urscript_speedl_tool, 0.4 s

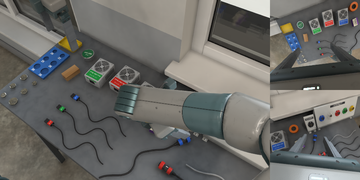R 89 711 372, 49 85 22, 41 0 -91, 71. L -275 575 634, 0 100 0, 70 0 -71, 128. Base. Camera 858, -5 81 58, 100 6 0

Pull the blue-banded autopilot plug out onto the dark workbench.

halt
